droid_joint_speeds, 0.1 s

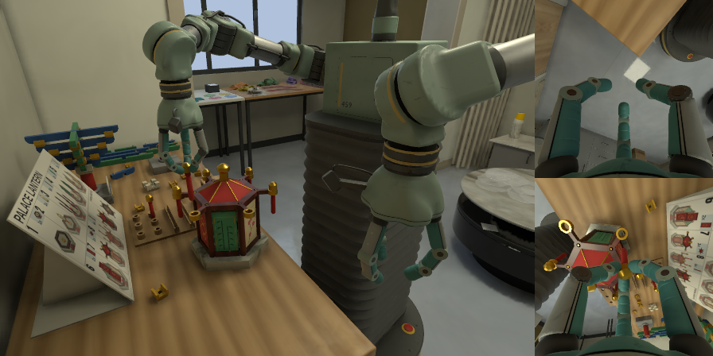R joints 110 13 -114 65 -94 98 -104, 601 -93 282, -1 -1 -100, 49 -87 0, 14, tips 0 -13 146, 14 8 146, -14 9 146. L joints 118 49 -127 93 -99 89 -116, 520 345 240, 0 0 -100, -58 -82 0, 40, tips 0 28 146, 24 -14 146, -24 -14 146. Torso joints 375. Base. Camera 866 497 532, -58 -70 -41, -76 65 -2

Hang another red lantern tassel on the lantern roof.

[-0.03, -0.07, 0.00, -0.09, 0.00, 0.00, -0.02, 0.81, 0.000, 0.000, 0.000, 0.000, 0.000, 0.000, 0.000, 0.000, 0.000, 0.00, -0.01, 0.00, 0.01, 0.00, 0.00, 0.01, 0.72, 0.000, 0.000, 0.000, 0.000, 0.000, 0.000, 0.000, 0.000, 0.000, 0.000, 0.000, 0.000, 0.00]
